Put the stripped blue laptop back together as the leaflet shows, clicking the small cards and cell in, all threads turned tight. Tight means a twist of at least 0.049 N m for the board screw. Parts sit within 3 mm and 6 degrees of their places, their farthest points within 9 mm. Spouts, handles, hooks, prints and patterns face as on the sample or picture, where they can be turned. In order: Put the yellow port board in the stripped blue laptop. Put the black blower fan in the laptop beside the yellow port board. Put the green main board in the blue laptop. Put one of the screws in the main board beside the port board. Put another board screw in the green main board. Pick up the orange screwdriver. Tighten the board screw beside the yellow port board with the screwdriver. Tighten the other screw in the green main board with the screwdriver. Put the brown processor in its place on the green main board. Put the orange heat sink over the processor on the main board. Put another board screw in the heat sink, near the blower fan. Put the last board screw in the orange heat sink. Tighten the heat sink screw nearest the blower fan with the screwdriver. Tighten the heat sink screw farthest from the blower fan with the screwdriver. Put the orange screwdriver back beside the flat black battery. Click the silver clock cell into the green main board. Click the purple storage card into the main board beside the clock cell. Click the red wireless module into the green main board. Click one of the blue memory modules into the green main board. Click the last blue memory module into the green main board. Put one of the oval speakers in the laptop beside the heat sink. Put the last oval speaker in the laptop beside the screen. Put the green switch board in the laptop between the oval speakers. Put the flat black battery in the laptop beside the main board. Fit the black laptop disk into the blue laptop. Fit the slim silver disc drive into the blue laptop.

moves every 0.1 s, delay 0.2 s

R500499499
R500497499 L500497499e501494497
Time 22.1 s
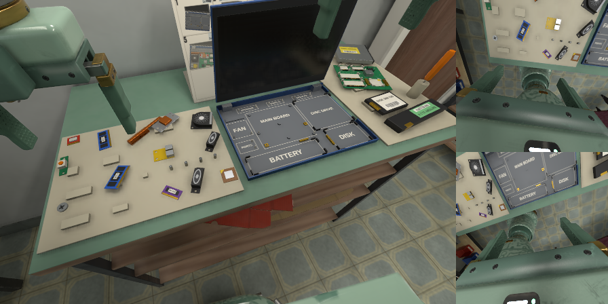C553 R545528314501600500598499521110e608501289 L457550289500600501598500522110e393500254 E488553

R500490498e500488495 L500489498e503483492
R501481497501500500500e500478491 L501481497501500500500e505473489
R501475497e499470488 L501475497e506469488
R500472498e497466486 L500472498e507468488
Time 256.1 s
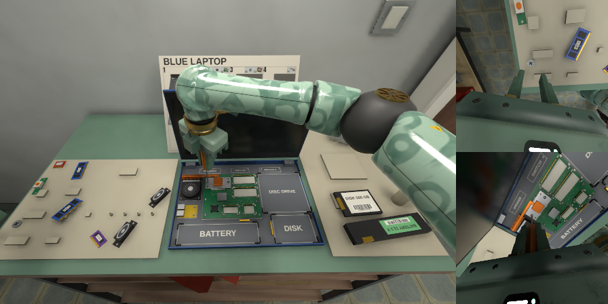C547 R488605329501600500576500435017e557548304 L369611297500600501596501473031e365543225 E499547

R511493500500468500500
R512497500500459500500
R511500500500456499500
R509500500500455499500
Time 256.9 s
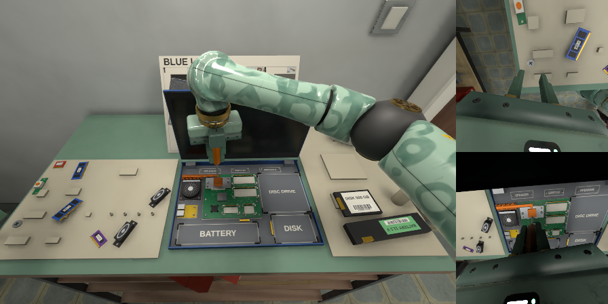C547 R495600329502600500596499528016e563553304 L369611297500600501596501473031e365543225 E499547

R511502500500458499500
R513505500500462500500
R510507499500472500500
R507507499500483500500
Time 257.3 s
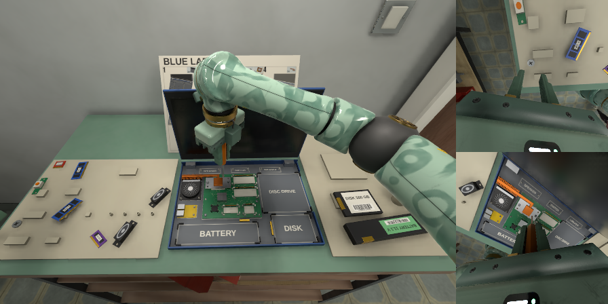C547 R499601329502600500559499581016e565560302 L369611297500600501596501473031e365543225 E499547

R503505500500492499500
R501504500
hold
hold
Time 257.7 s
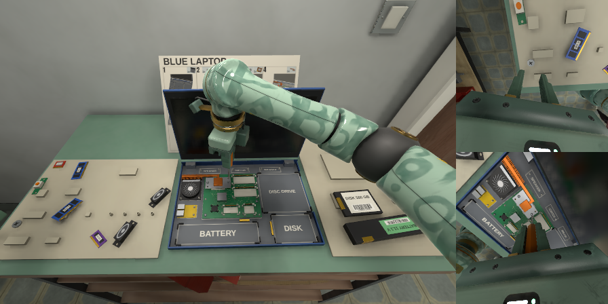C547 R502604329503600500532499595016e567564301 L369611297500600501596501473031e365543225 E499547

hold
R500500499500500501504
R499501499
R500502499
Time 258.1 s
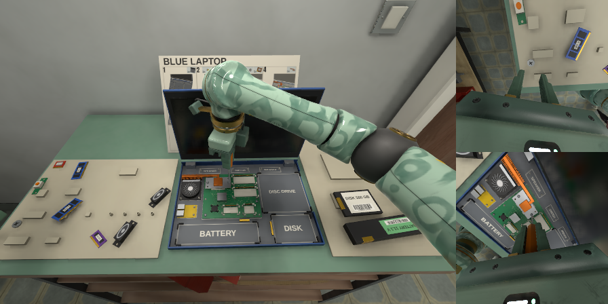C547 R502604329503600500532499595016e567564301 L369611297500600501596501473031e365543225 E499547

R500502500
R500504500
R500505499500504500500
R501503499500522500500e501500500
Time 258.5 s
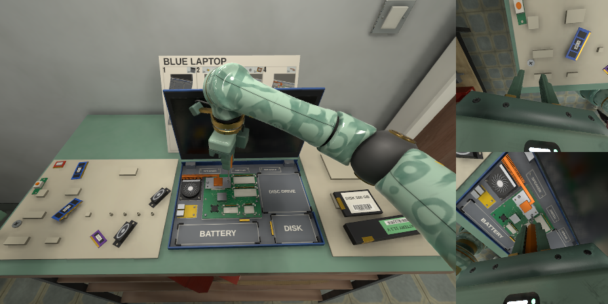C547 R502605329502600500532500595016e567565301 L369611297500600501596501473031e365543225 E499547

R501502500500541500500
R501501500500550499500
R501501500500552499500e504488503
R501501500500551500500
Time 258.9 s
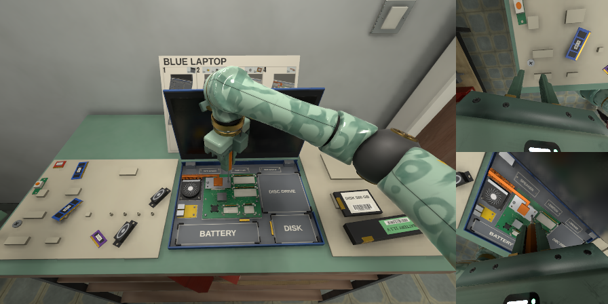C547 R502606329502600500568499573016e568564301 L369611297500600501596501473031e365543225 E499547

R501501500500552500500
R501501499500552500500
R501501499500551500500e504490502
R501501499499551500500
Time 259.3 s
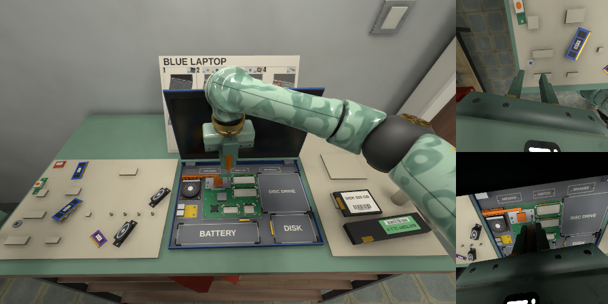C547 R503607330502600500600499505016e570558303 L369611297500600501596501473031e365543225 E499547

R501501499499552500500
R501501499500553500500
R501501499500548500500
R500501499499530500500
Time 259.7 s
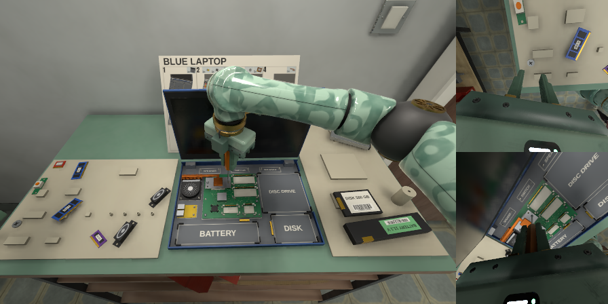C547 R503606330501600500574499433016e571553303 L369611297500600501596501473031e365543225 E499547

hold
R500501499500501500500
hold
hold
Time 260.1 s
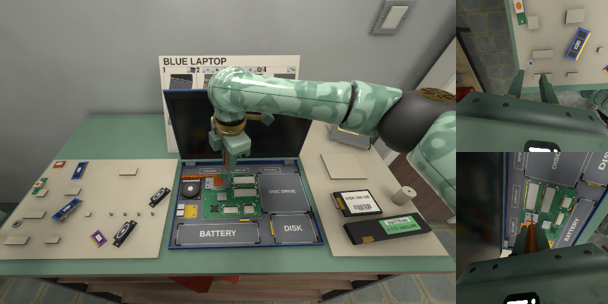C547 R503606330501600500545500411016e572548304 L369611297500600501596501473031e365543225 E499547

hold
R500497499500494500500
R500494500500487500500
R500494500500471500500
R499497500500455500500
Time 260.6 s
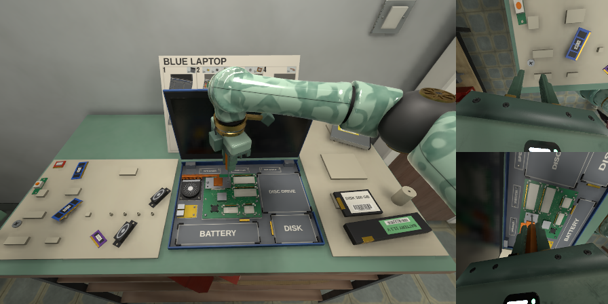C547 R503606329501600500547500412016e572548304 L369611297500600501596501473031e365543225 E499547

R499499500500447500500e496516498
R500499500500447500500
R500500500500448500500
R500500500500447500500
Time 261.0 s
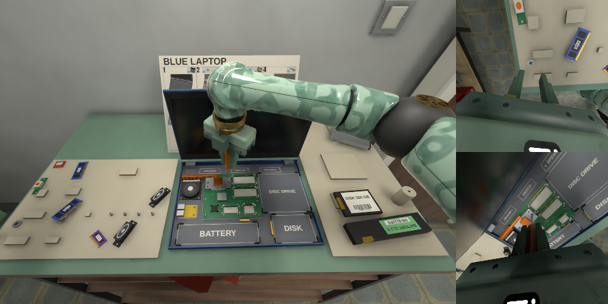C547 R503605330501600499589499454016e571552303 L369611297500600501596501473031e365543225 E499547

R499500499501447500500e495515497
R499499499501447500500
R500500499500447500500
R500500500500447500500e494515497
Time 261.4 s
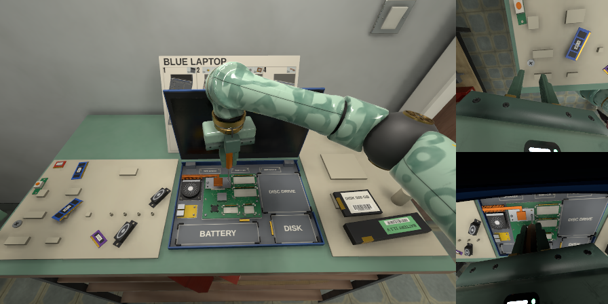C547 R503605330502600499598499521016e570558302 L369611297500600501596501473031e365543225 E499547

R500500499500447500500
R500500499501447500500
R499499499501447500500e493515495
R500499499500447500500
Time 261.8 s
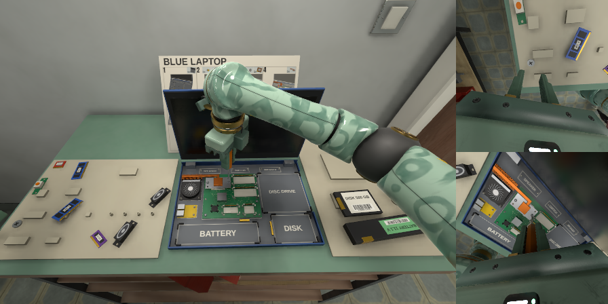C547 R502605329502600499544500590016e568564301 L369611297500600501596501473031e365543225 E499547

R500500499500447500500e497507497
R500501499501450500500
R500504499501469500500e501502499
R500506499500493500500e503498501
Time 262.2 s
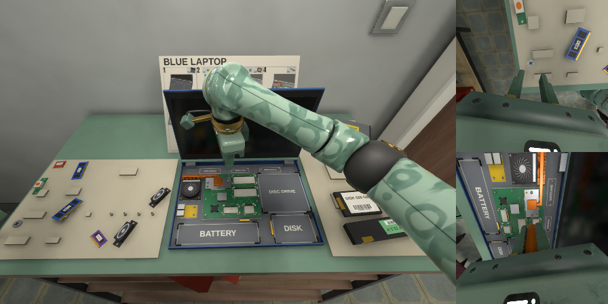C547 R502605329502600500466501594016e565569299 L369611297500600501596501473031e365543225 E499547

R500504500500521500500e504493503
R500503500500543500500e505490504
R500502500500554500500
R501501500500556500500
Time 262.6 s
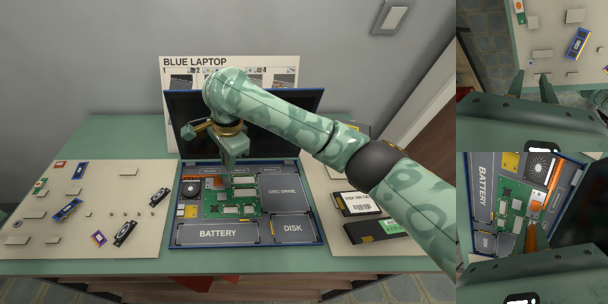C547 R502606329502600501453500588016e566569300 L369611297500600501596501473031e365543226 E499547

R501501500499556500500e504488503
R501501500499555500500
R501501500500555500500
R501501500500555500500
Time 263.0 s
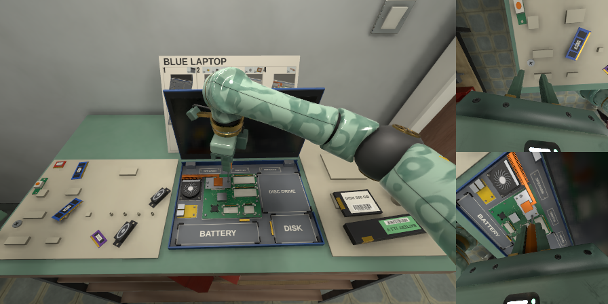C547 R502607329502600500532499595016e568563302 L369611297500600501596501473031e365543225 E499547

R501501500499555500500e503489502
R501501499499555500500
R501501499500555500500
R501501499500555500500
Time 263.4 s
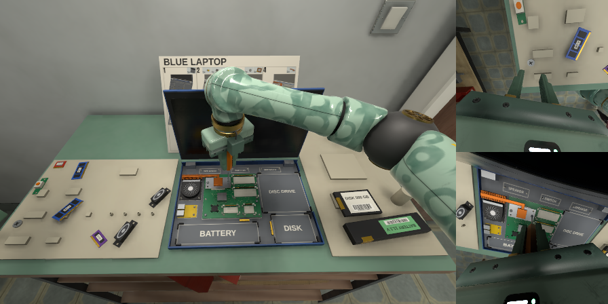C547 R503607330502600500591499541016e570557303 L369611297500600501596501473031e365543226 E499547

R500501499499554500500
R500501499499555500500e500489502
R500501498500555500500
R500501498500551500500
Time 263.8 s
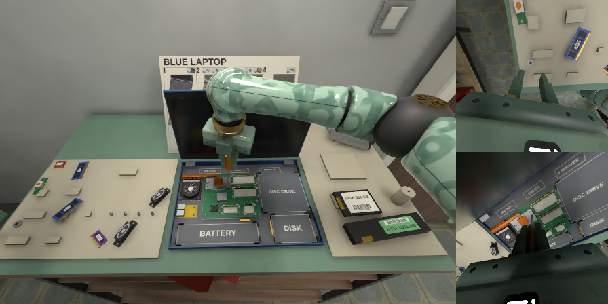C547 R503607330501600500592499461016e571550304 L369611297500600501596501473031e365543226 E499547

R500501499499532501500
R500501499
R500501499500501500500
R500501499500500500500
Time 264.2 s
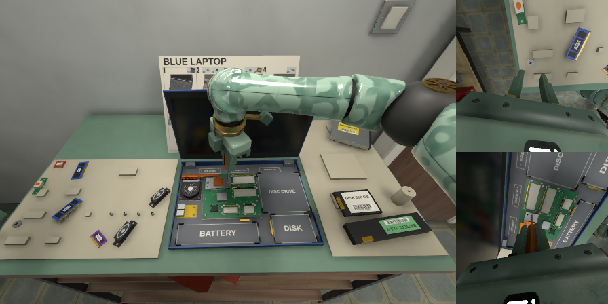C547 R503607330501600500546500411016e572545304 L369611297500600501596501473031e365543225 E499547

hold
hold
R500497499500494500500
R500494500500487500500
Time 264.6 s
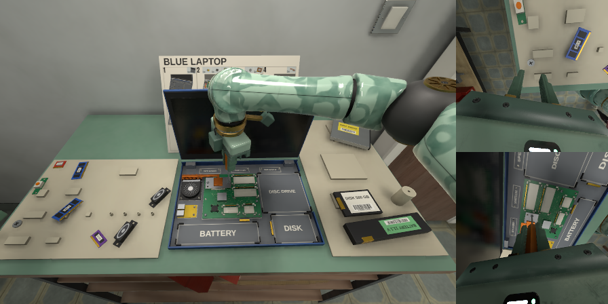C547 R503607330501600501544500410016e572545304 L369611297500600501596501473031e365543225 E499547

R500494500500471500500
R500497500500455500500e499514499
R499499500500447500500
R499500500500447500500
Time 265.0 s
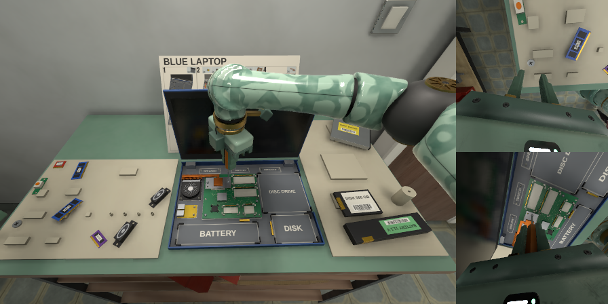C547 R503605330501600500563500423016e572545304 L369611297500600501596501473031e365543225 E499547

R500500500500446500500
R500500500500446500500
R499500500500447500500e496516498
R499499499500447500500
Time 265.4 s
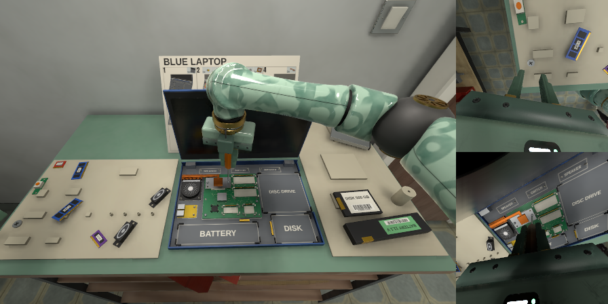C547 R503605330501600499600499491016e571552304 L369611297500600501596501473031e365543225 E499547

R499499499501447500500
R500499499501446500500
R500500498500447500500e495516496
R500500499500447500500
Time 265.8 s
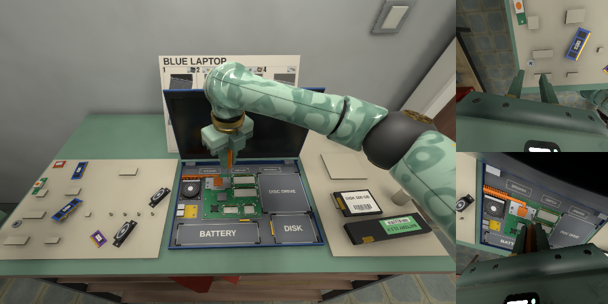C547 R502605329502600499575499566016e569558303 L369611297500600501596501473031e365543225 E499547

R500500499500447500500
R500500499501447500500e495515496
R500500499501446500500
R500501499500450500500
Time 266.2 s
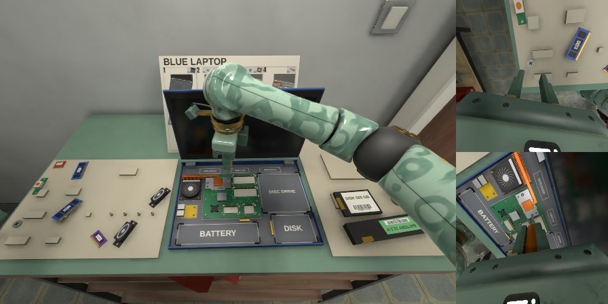C547 R502605329502600500505500600016e568564301 L369611297500600501596501473031e365543225 E499547

R501504499500470500500
R501506499500493500500
R500504500500521500500e500501499
R500502500500543499500e502493502
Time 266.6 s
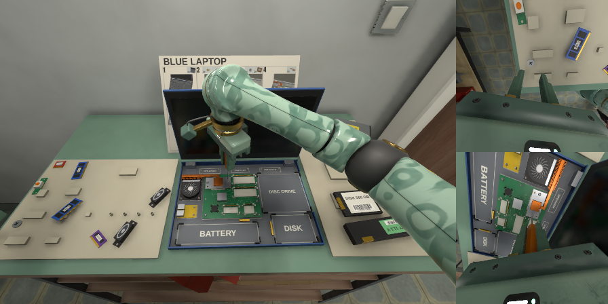C547 R502606329502600500442501582016e566569299 L369611297500600501596501473031e365543225 E499547

R500501500500553499500
R500501500500555500500
R501501501500556500500e505488504
R501501500500555500500
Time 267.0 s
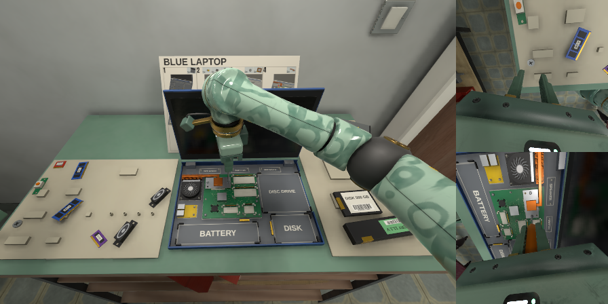C547 R502607329503600501490500600016e567567300 L369611297500600501596501473031e365543225 E499547

R501501500500555500500
R501501500500555500500
R501501500499556500500e503489502
R501501500499555500500
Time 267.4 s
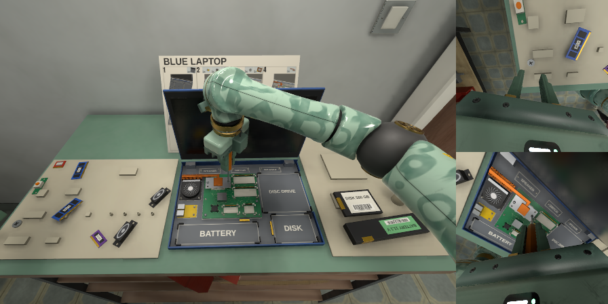C547 R502607329502600500566498575016e569560302 L369611297500600501596501473031e365543225 E499547

R501501500500555500500
R501501499500555500500
R501501499500555500500e504490501
R501501499500555500500
